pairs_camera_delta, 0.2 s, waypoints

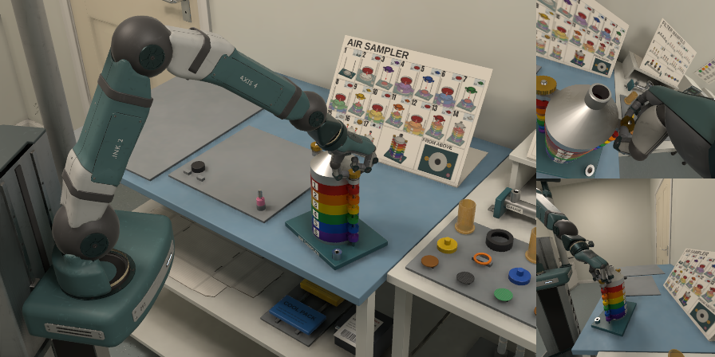R 179 -2 1564, 2 77 64, 95 -22 24, 7, tips 16 31 106, 18 63 107, 6 44 63. Base. Camera 1085, -6 -83 -56

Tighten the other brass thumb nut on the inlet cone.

position x=+2 y=+0 z=-2 rotation rx=+8.5 ry=+7.7 rz=+7.2 grip=-7 thumb thumb_x=+3 thumb_y=+14 thumb_z=-7 index index_x=+3 index_y=-13 index_z=-6 middle middle_x=+0 middle_y=+1 middle_z=-1 | base forward=+0 left=+0 turn_left=-0.1
